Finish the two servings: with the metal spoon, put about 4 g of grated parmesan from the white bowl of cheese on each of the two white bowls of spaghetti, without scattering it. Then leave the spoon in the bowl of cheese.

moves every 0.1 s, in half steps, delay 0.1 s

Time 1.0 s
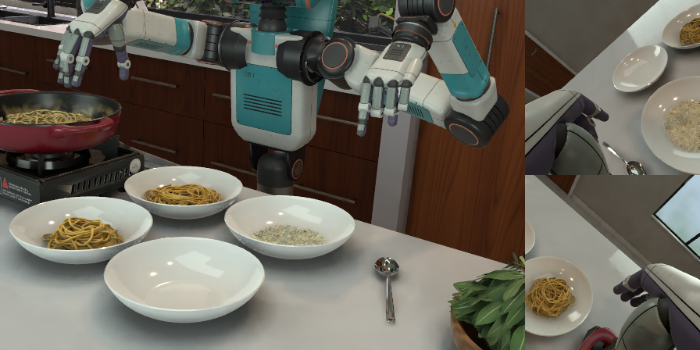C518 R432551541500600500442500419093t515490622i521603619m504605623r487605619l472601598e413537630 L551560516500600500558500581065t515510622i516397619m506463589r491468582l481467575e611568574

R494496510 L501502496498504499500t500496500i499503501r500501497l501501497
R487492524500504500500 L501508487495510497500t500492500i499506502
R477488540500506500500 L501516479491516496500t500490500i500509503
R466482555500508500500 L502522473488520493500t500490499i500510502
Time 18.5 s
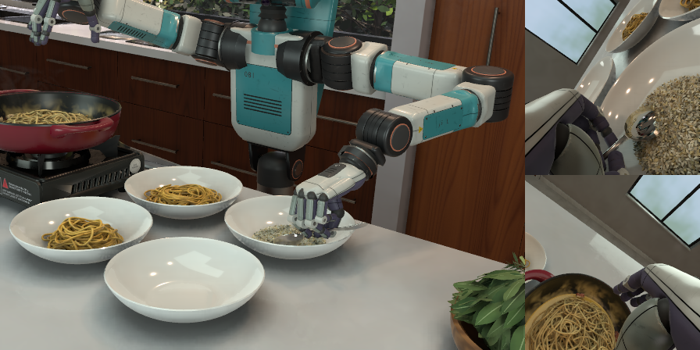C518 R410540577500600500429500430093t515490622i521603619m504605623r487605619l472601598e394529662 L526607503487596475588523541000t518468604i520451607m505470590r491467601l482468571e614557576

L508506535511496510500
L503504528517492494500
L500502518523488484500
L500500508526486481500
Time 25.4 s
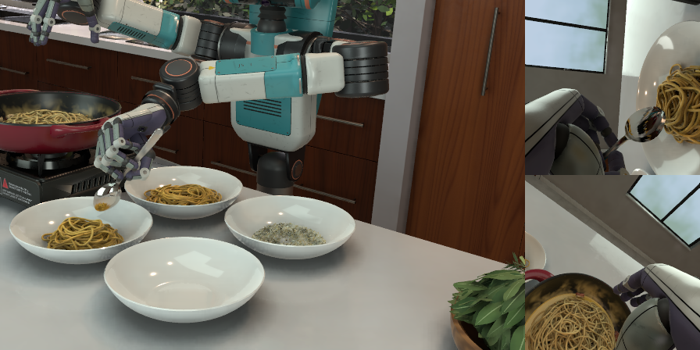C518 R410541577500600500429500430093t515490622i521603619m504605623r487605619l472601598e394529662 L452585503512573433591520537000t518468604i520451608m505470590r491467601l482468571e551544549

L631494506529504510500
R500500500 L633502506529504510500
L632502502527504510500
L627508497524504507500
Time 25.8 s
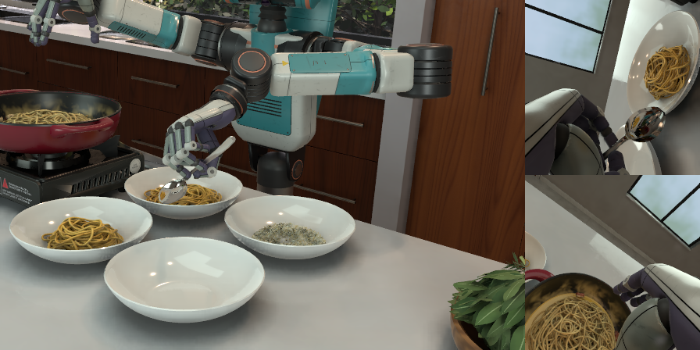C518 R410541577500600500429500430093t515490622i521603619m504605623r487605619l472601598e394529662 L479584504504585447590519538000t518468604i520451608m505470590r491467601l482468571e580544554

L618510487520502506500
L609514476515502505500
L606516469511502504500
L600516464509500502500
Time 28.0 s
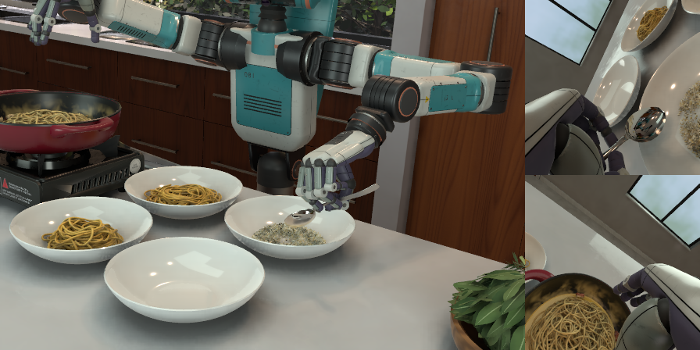C518 R410540577500600500429500430093t515490622i521603619m504605623r487605619l472601598e394529662 L529591493497594467590517539000t518468604i520451608m505470590r491467601l482468571e612553573

L504548501498498492500
L501550506499498494500
L500540510501498496500
R500498502 L501524512505496497500
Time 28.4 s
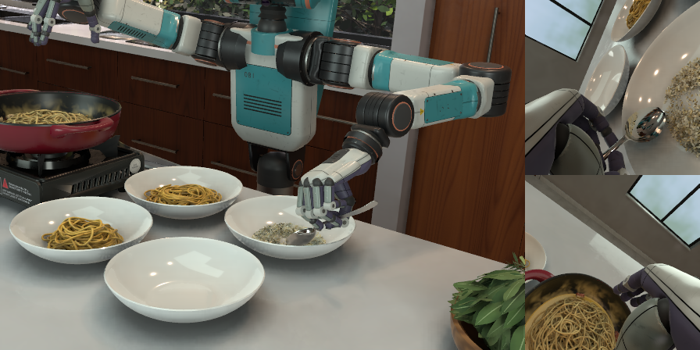C518 R410541577500600500429500430093t515490622i521603619m504605623r487605619l472601598e394529662 L529601494502594465591513540000t518468604i520451608m505470590r491467601l482468571e611554573

L502510516509490494500e497494495
L502504518514484490500e494490491
L503504530514490497500
L507508546507500511500
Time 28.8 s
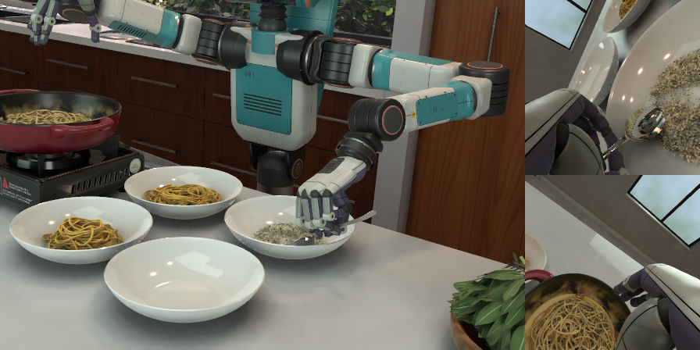C518 R410540577500600500429500430093t515490622i521603619m504605623r487605619l472601598e394529662 L530604497509595472588506547000t518468604i520451607m505470590r491467601l482468571e611553572

L513510544502508524500
L515510536499514531500
L513512530502512528500
L507512531507504523500
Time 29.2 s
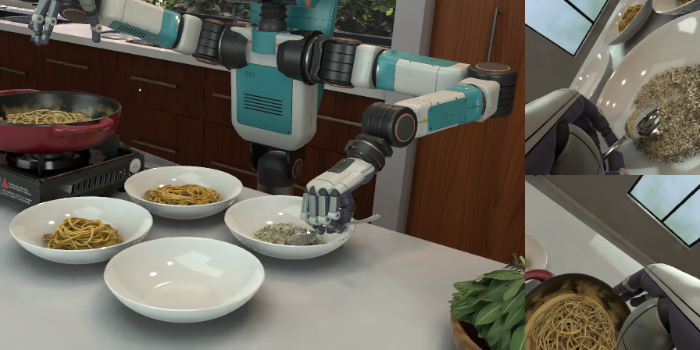C518 R410540577500600500429500429093t515490622i521603619m504605623r487605619l472601598e395529662 L532606505497597474588515545000t518468604i520451607m505470590r491467601l482468571e618556580

L504508528515496511500
L502504518521490493500m500498505
L500502510525486482500m500496506
L499500506526484480500m500495507
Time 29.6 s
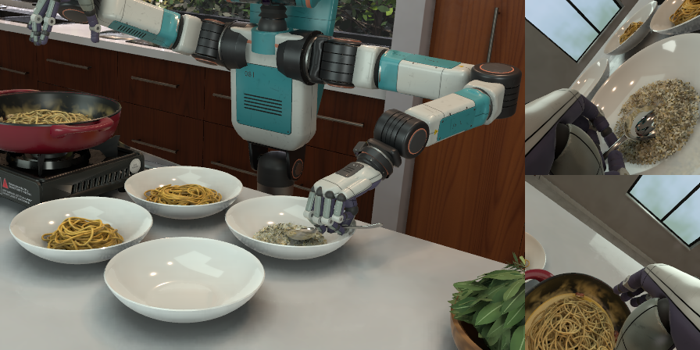C518 R410540578500600500429500430093t515490622i521603619m504605623r487605619l472601598e394529662 L533609512487598484586519547000t518468604i520451607m505470590r491467601l482468571e620556583

L503498505526484480500
L504496507524484478500m500495507
L501496506524484478500
L499498506524484480500
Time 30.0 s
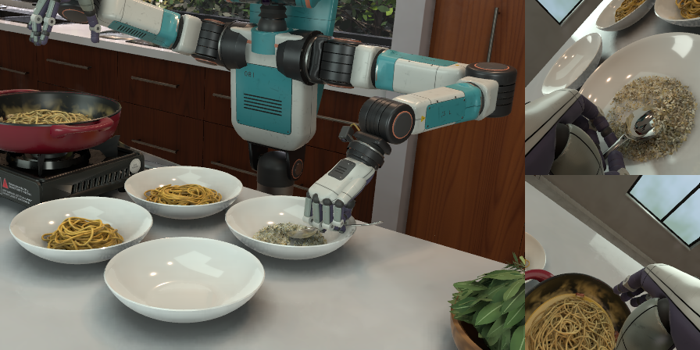C518 R410540577500600500429500430093t515490622i521603619m504605623r487605619l472601598e394529662 L534609514503600503581496559000t518468604i520451607m506470590r491467601l482468571e615555577

L501496504526484481500
L504492501530484487500
Re500502500 L501490498531486491500e466484471
L497488497532488495500e464482471
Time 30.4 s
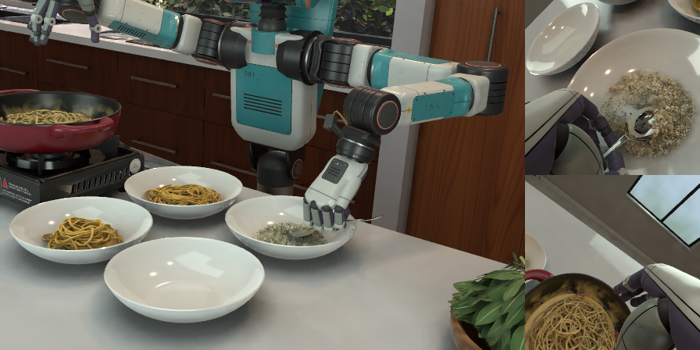C518 R410540577500600500429500430093t515490622i521603619m504605623r487605619l472601598e394529662 L534608515514597521572475564000t518468604i520451607m506470590r491467600l482468571e609553570

L482480492530492505500
L464478488526496516500
L455476482524500523500
L450474481523500527500
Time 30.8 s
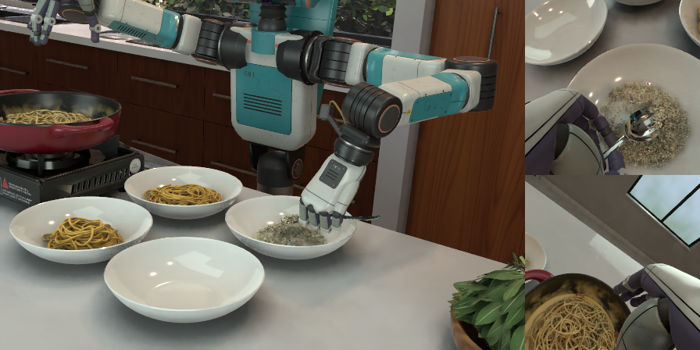C518 R410540577500600500429500430093t515490622i521603619m504605623r487605619l472601598e394529662 L530604514509588546568461562000t518468604i520451607m506470590r491467600l482468571e601550564

R500498502 L451476485522498526500
L451478485520498524500
R501500498 L443486487515496519500
L430490490507492511500
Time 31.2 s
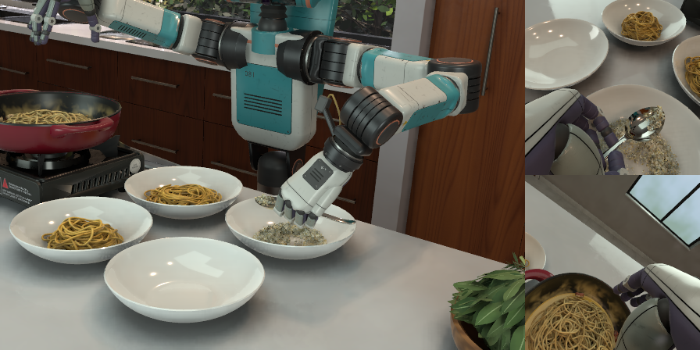C518 R410540578500600500429500430093t515490622i521603619m504605623r487605619l472601598e395529662 L518599511493579560575465555000t518468604i520451607m506470590r491467600l482468571e591551558

L416492493501490506500e454490480
L404496496497490503500
L398498495494488501500
L398500495496488501500
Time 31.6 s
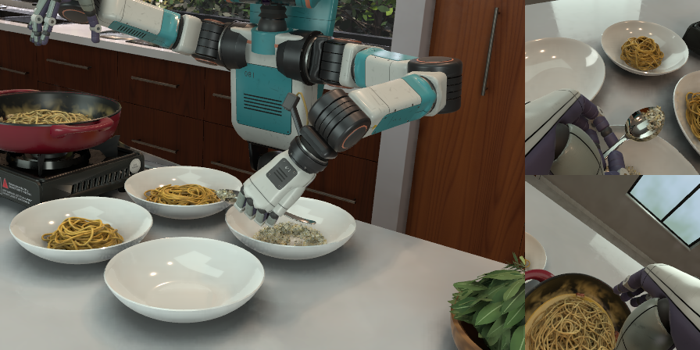C518 R410540577500600500429500430093t515490622i521603619m504605623r487605619l472601598e395529662 L500597509485577562574467559000t518468604i520451607m506470590r491467600l482468571e581550553

L399498497496488501500
L399498497494488501500
L398498495495488503500e429490488
R500500500 L400498495497488503500e424488491
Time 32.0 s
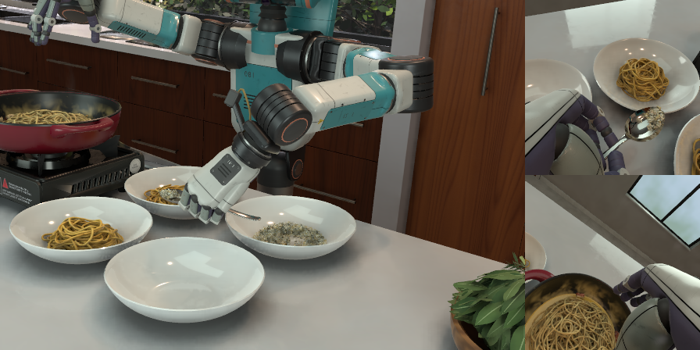C518 R410540577500600500429500430093t515490622i521603619m504605623r487605619l472601598e394529662 L477597508479579558568470566000t518468604i520451607m506470590r491467600l482468571e567549550

L404498496496488501500
L411500496496490501500
L428498499496492501500
L448498498496494501500
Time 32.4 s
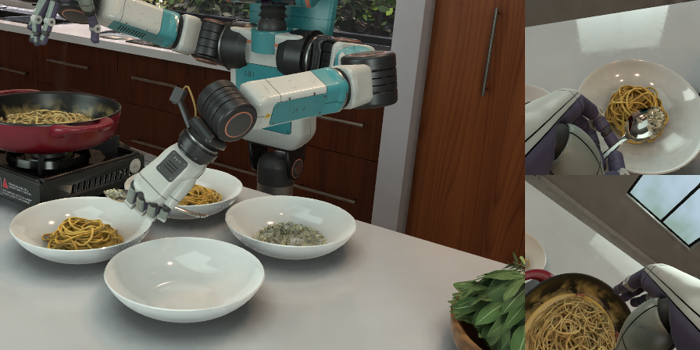C518 R410541577500600500429500430093t515490622i521603619m504605623r487605619l472601598e394529662 L456597506474580554563472572000t518468604i520451607m506470590r491467600l482468571e549548548

L471498499
hold
L500498502499498502500
hold
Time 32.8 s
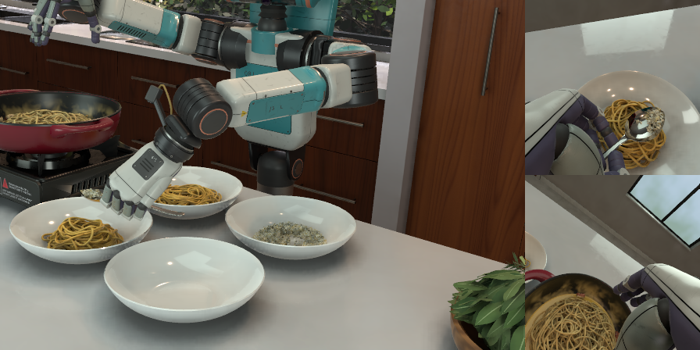C518 R410540577500600500429500429093t515490622i521603619m504605623r487605619l472601598e395529662 L449597506472581552561473574000t518468604i520451607m506470590r491467600l482468571e543548549

R499498502 L498498500500500500500
hold
hold
hold
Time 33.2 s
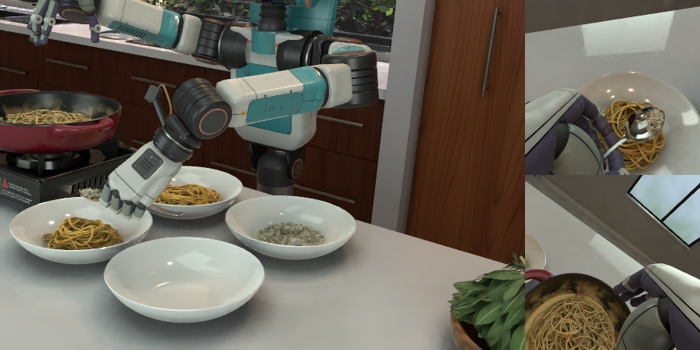C518 R410540577500600500429500430093t515490622i521603619m504605623r487605619l472601598e394529662 L448597506471581552561474575000t518468604i520451607m506470590r491467600l482468571e543548549

hold
R502500500 L504498501
L508498500
hold
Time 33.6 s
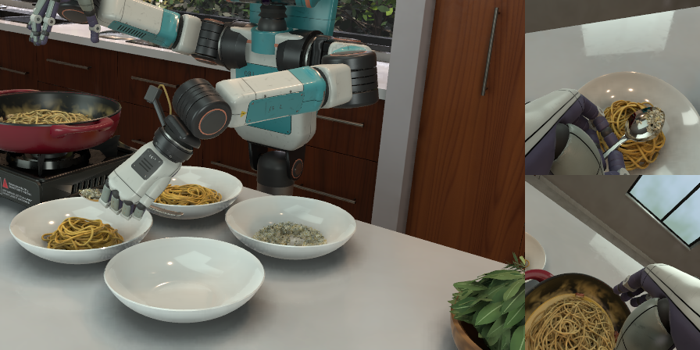C518 R410540577500600500429500430093t515490622i521603619m504605623r487605619l472601598e394529662 L448597506471581552561474575000t518468604i520451607m506470590r491467600l482468571e543548549

hold
hold
L498496500493502496500
L496492499484506492500
